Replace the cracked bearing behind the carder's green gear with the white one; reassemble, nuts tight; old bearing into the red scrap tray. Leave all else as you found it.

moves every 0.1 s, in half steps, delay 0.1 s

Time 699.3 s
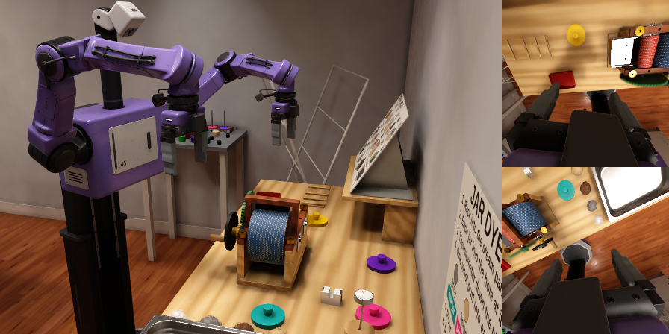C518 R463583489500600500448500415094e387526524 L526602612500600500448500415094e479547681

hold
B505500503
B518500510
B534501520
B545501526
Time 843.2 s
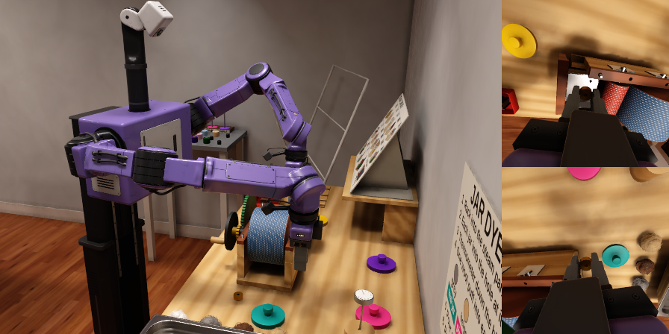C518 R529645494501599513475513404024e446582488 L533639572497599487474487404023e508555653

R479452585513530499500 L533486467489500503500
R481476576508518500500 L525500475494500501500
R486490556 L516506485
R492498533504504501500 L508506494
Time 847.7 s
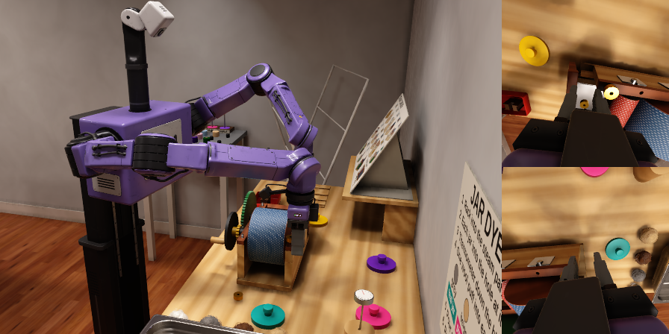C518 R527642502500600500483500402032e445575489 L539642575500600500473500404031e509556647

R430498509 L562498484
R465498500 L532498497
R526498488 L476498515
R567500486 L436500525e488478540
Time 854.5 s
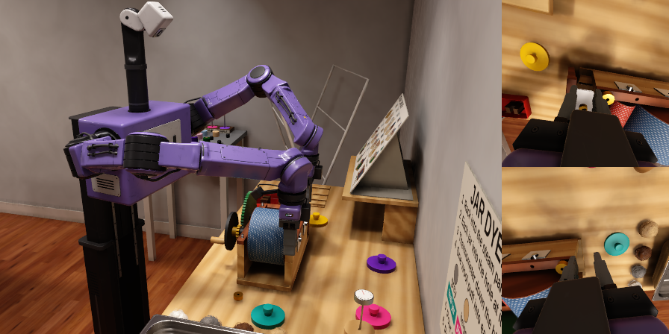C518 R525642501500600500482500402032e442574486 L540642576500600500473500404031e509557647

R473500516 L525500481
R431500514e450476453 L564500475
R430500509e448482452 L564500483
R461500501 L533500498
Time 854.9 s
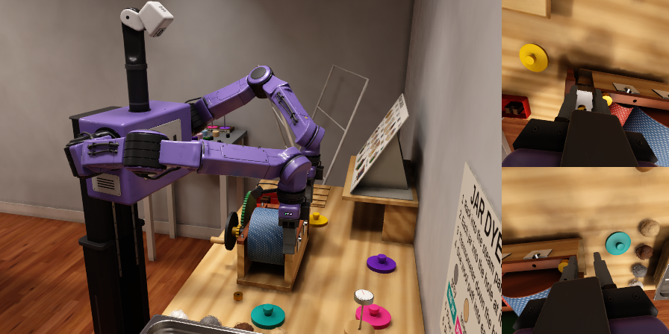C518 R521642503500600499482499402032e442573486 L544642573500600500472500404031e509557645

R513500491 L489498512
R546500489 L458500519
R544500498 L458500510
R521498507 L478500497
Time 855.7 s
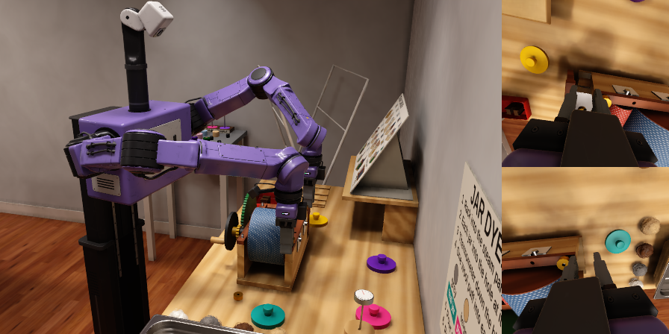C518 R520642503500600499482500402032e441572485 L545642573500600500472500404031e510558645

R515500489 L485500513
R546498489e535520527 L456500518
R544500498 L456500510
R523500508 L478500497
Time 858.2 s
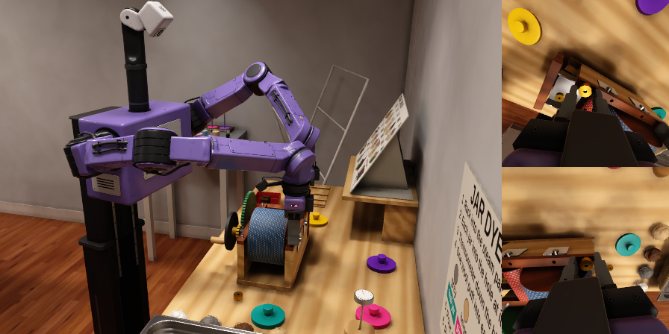C518 R527641512500600500488500401032e446573492 L538641565500600500508500400031e507553636

R500502498500500500468 L500502500500500500468
L500500500
hold
hold
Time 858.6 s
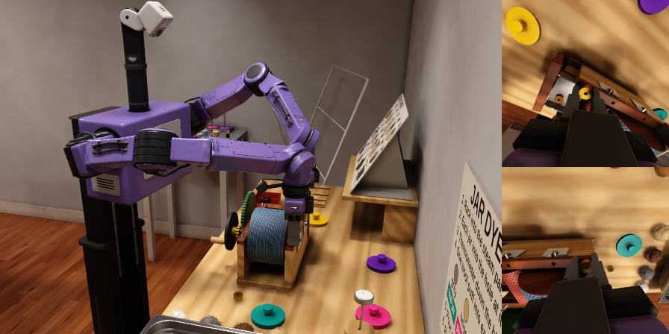C518 R527642512500600500488500401023e446573492 L538642565500600500508500400023e507554636

R500500500500502500500 L500500500500504500500
R499500498500518500500e499502498 L500500500500518500500
R499500498500534500500 L500500502500534500500
R499500498500540500500 L500500502500542500500
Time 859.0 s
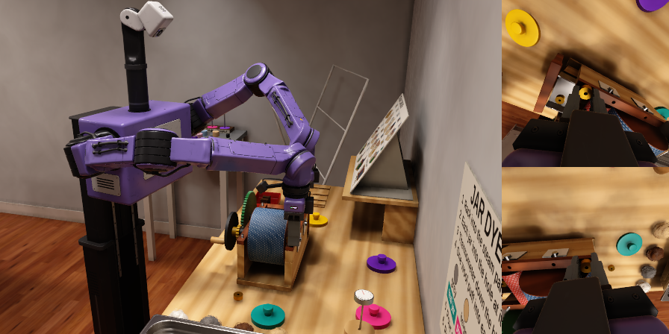C518 R527642512500600500482500402023e446573492 L538642565500600500502500400023e507554636

R499500498500538500500 L500500502500538500500
R499500498500524500500 L500500502500526500500
hold
hold
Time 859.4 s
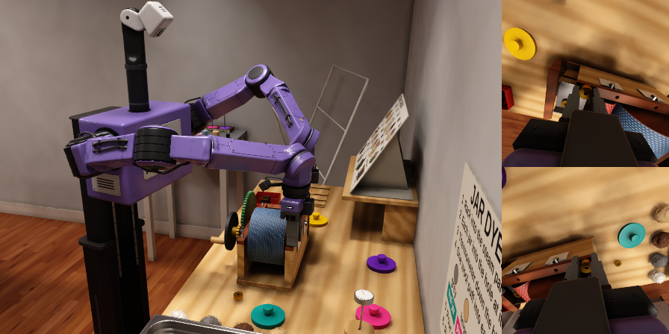C518 R527642511500600500464500407022e446572492 L538642565500600500483500401023e508555637

hold
hold
R498500500500514500500
R498500500500526500500
R498500500500532500500
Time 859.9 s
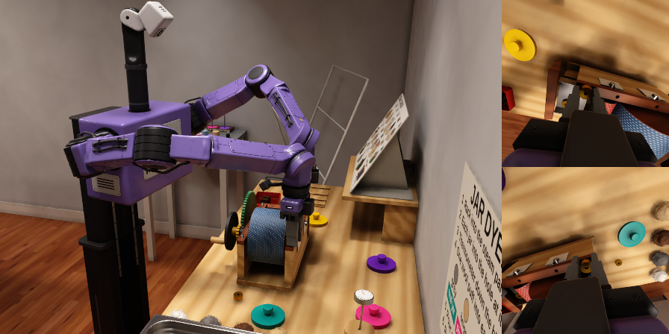C518 R527642511500600500460500408022e446572492 L538642565500600500482500402023e508555638

R498500500500528500500
R498500500500518500500e500502498
hold
R500500500500506500500
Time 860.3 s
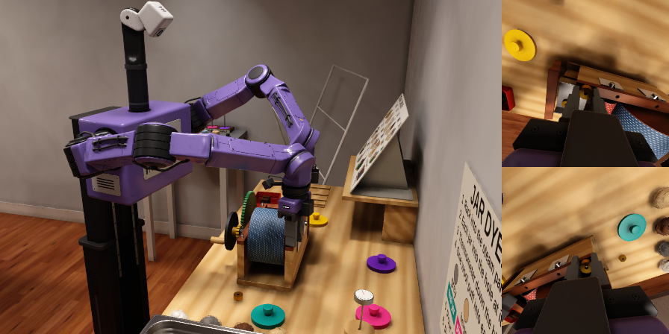C518 R527642511500600500448500414022e446571492 L538642565500600500482500402023e508555638

hold
hold
R500500502500504500510 L500498500500502500510
L500498500500502500509
hold
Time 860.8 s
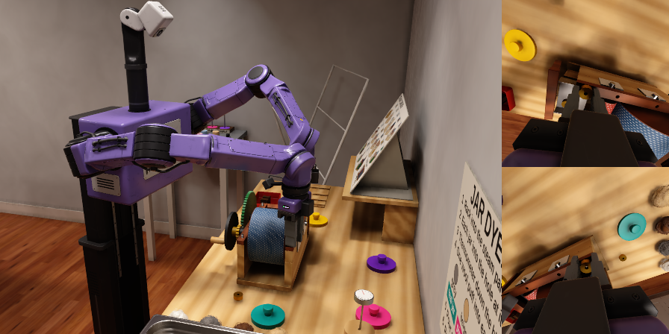C518 R527642511500600500447500415032e446571492 L538642565500600500482500402033e508555637

L500500500
hold
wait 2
R498474500 L500490500
R498450500 L500478500e498496508
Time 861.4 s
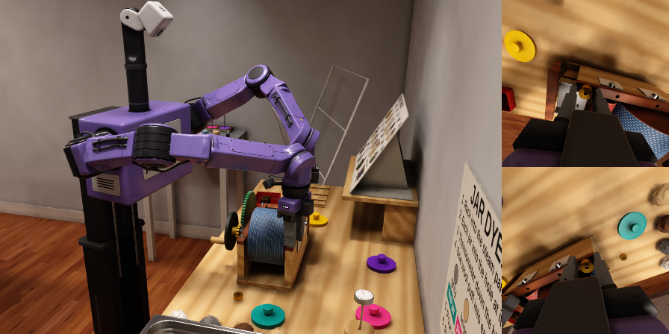C518 R527642511500600500446500416032e446571492 L538642565500600500481500402032e508556637

R495428497500498500500 L498466501
R485430492500496500500 L493462504
R467458482500494500500 L487468511
R446500470500490500500e454492452 L480482516500502500500
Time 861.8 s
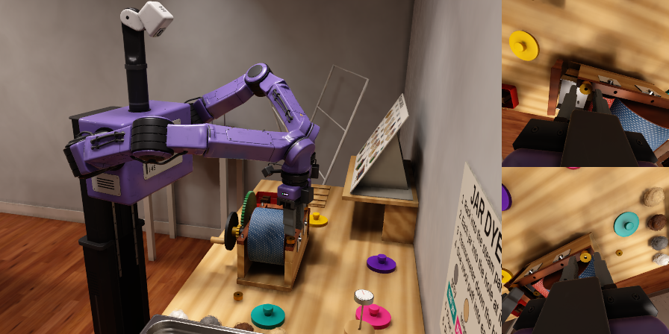C518 R526632511500600500447500415032e444566492 L537637566500600500481500402032e507554639

R429546464500480500500e445510437 L470502523500504500500
R421574462500470500500e441526432 L462518530500506500500
R418590465500462502500e442538436 L455534534500508500500
R420596472500456502500e443546441 L454542538500510500500
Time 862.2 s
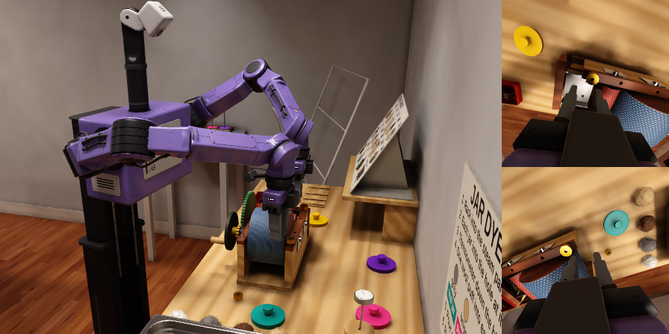C518 R515636505501600499456500410032e435566483 L533636569500600500479500402032e506551644

R421600477500458502500 L456546537
R423602479500460500500 L461546532500506500500
R426600482500470500500 L470542523e505510512
R432592485502480500500 L479538518e508514510
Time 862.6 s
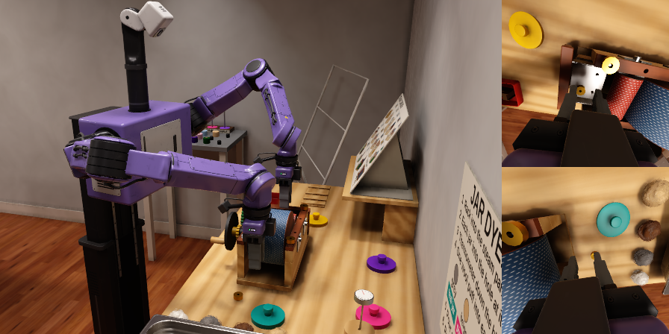C518 R501654500500600499481499402032e425574473 L525644576500600499475499403032e506551649

R449572490502490500500 L487530509500502500500
R465550493 L495522505
R482528498500498500500 L498512501
hold
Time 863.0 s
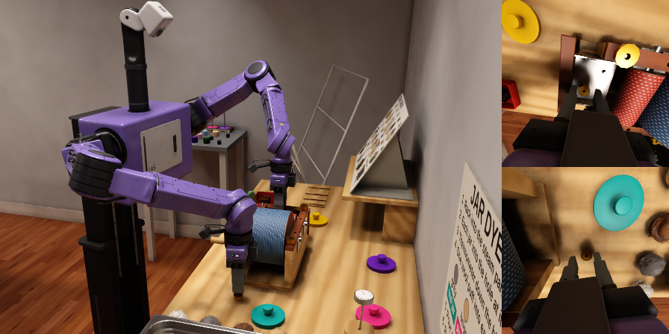C518 R491668498501600500490500401032e419580469 L522650578500600499473499404032e507553650

R498502500
hold
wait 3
R500512500 L501512502501500502500
R500524500500500502500e510514502 L501524502
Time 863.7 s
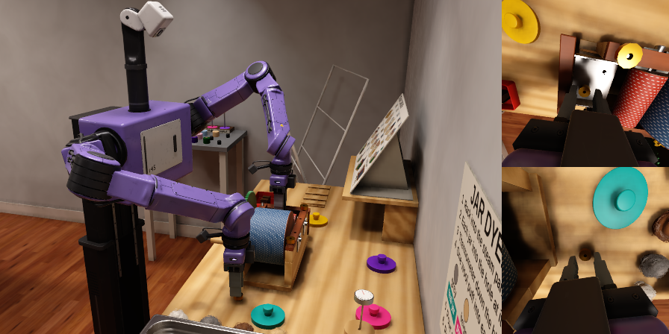C518 R490669498500600500490500400032e419580469 L522650578500600499473499404032e507554650

R500530500e506520499 L500530502
R500526498e508514502 L500528500
R500518500e504508501
Re502504500
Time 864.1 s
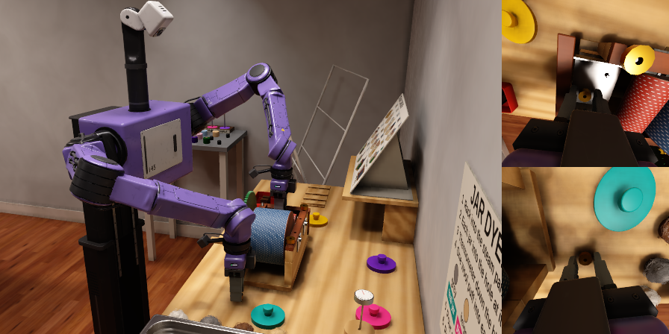C518 R490673498499600500490500400032e420583469 L522655578499600500473500404032e509555648

hold
hold
L500502500
R500500500500500500468 L500502500500500500468
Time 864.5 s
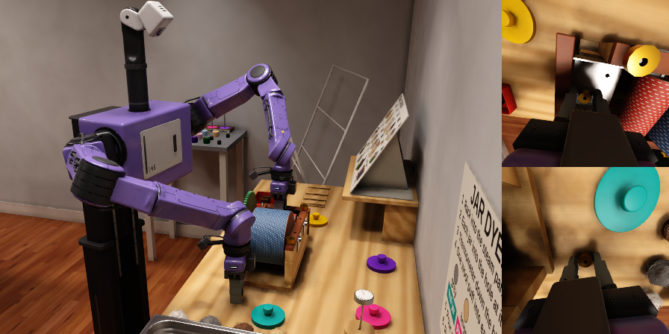C518 R490674498500600500490500400032e420583469 L522656578499600500473500404032e509556648

hold
hold
hold
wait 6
R500470500 L498486500
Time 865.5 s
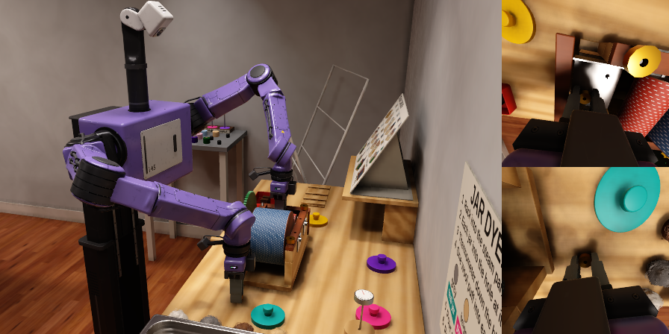C518 R490675498500600500490500400024e420583469 L522656578499600500473500404022e509556648

R500438502502500499500 L498468500
R500398510507500498500e467462492 L495442497494500501500
R497372520513500497500e461458492 L487424495487500503500
R497358538522498495500e458458494 L474418489478500507500
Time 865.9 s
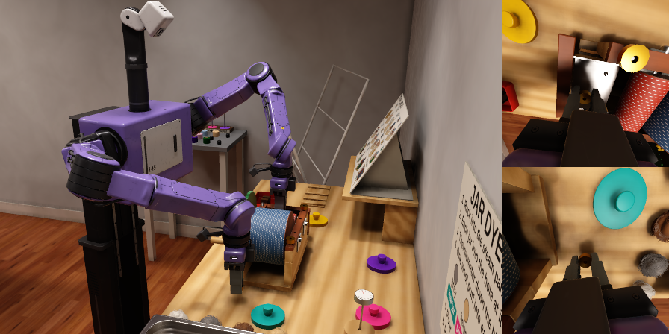C518 R490666498501600501490501400024e417579468 L522651578499600499473499404022e507554650

R498362557526498494500e466460498 L460424486473500508500
R502388583524498496500e490466506 L450446486475500508500
R510420595519500497500e517470514 L448468485482500506500
R514458586e531482516 L457490489
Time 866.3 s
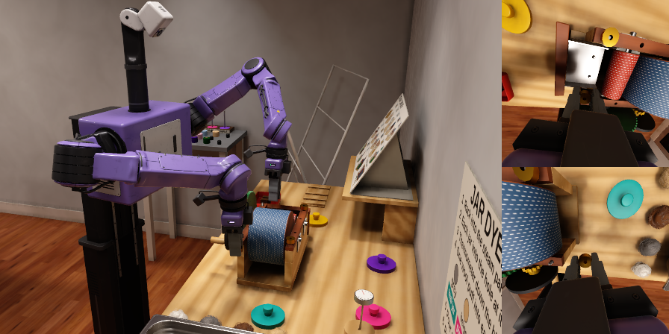C518 R490642507504599514491515401024e411572468 L516638576496599485474484405022e504551660

R516486562506500499500e532490514 L471504491495500503500
R510502533 L485508494
hold
hold
